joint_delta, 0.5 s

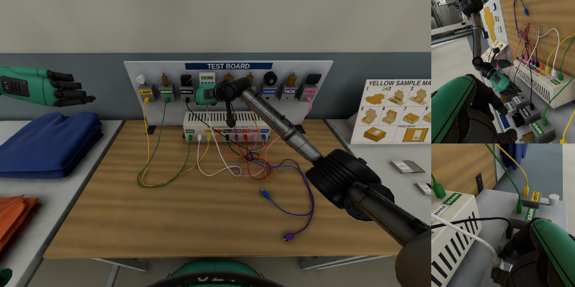R joints 59 11 -48 71 48 -46 -69, 682 34 215, 79 -3 -61, 1 100 -4, 2, tips 16 35 124, 16 59 125, 7 45 63, -10 43 56, -22 42 51. L joints 42 94 -36 99 151 -58 -144, 492 358 349, 83 -27 -50, 34 94 6, 12, tips 16 -28 124, 15 -65 126, 6 -43 74, -10 -40 66, -21 -39 59. Torso joints 310. Base. Head 0 43. Camera 110 0 566, 69 0 -73, 0 -100 0

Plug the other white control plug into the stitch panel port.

R505488498461514520472498t502532485i507467482m500500500r500500500l501499500 L500499500499500499500501t500501500i501500500m500500500r500499499l499500500 B500500500
